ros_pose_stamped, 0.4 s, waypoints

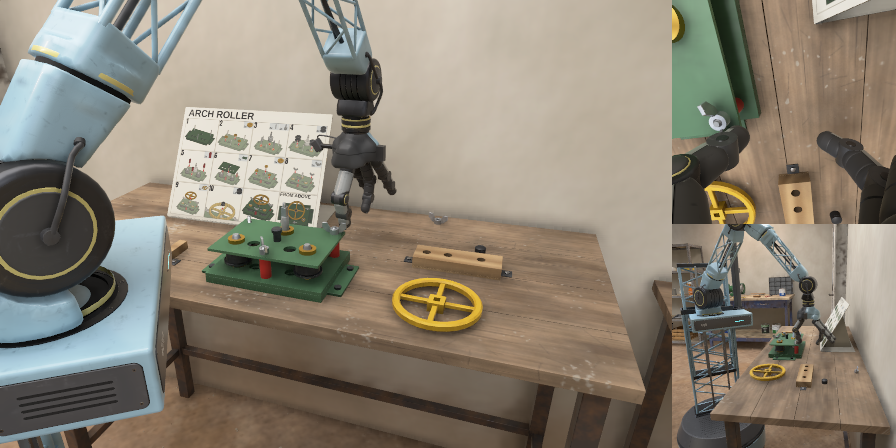R 550 410 103, 0 0 -100, 71 70 0, 72, tips 0 -49 176, 30 122 159, 0 46 178, -30 125 156. Base. Camera 244 -537 510, 24 88 -40, 96 -27 -1
pose: {position: {x: 0.5495, y: 0.4099, z: 0.1027}, orientation: {x: 0.385, y: 0.923, z: -0.001, w: 0.002}}
gripper: {position: 0.0721}
thumb: {thumb_x: 0.0000, thumb_y: -0.0492, thumb_z: 0.1762}
index: {index_x: 0.0303, index_y: 0.1223, index_z: 0.1592}
middle: {middle_x: 0.0000, middle_y: 0.0462, middle_z: 0.1779}
ring: {ring_x: -0.0303, ring_y: 0.1252, ring_z: 0.1563}
base: {forward: 0.0000, left: 0.0000, turn_left: 0.000}

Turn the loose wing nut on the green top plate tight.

pose: {position: {x: 0.5079, y: 0.3811, z: 0.1023}, orientation: {x: 0.383, y: 0.924, z: 0.001, w: 0.003}}
gripper: {position: 0.0716}
thumb: {thumb_x: 0.0000, thumb_y: -0.0486, thumb_z: 0.1752}
index: {index_x: 0.0303, index_y: 0.1250, index_z: 0.1566}
middle: {middle_x: 0.0000, middle_y: 0.0461, middle_z: 0.1780}
